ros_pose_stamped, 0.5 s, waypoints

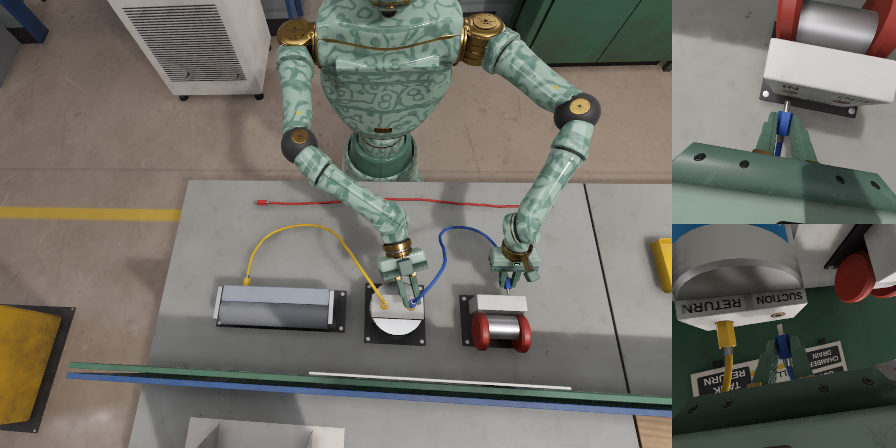R 736 70 172, 83 27 -48, -31 95 0, 18. L 654 342 61, 40 10 -91, -1 -99 -12, 18. Base. Camera 910 -29 1104, -37 -10 -92, -5 100 -8
right_pose: {position: {x: 0.7356, y: 0.0701, z: 0.1715}, orientation: {x: -0.133, y: 0.850, z: 0.081, w: 0.503}}
right_gripper: {position: 0.0184}
left_pose: {position: {x: 0.6541, y: 0.3422, z: 0.0611}, orientation: {x: -0.977, y: 0.018, z: -0.206, w: 0.056}}
left_gripper: {position: 0.0185}
base: {forward: 0.0000, left: 0.0000, turn_left: 0.000}

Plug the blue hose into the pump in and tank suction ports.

right_pose: {position: {x: 0.7351, y: 0.0706, z: 0.1540}, orientation: {x: -0.133, y: 0.852, z: 0.083, w: 0.499}}
right_gripper: {position: 0.0004}
left_pose: {position: {x: 0.6719, y: 0.3426, z: 0.0614}, orientation: {x: -0.976, y: 0.020, z: -0.210, w: 0.055}}
left_gripper: {position: 0.0004}
base: {forward: 0.0000, left: 0.0001, turn_left: 0.000}
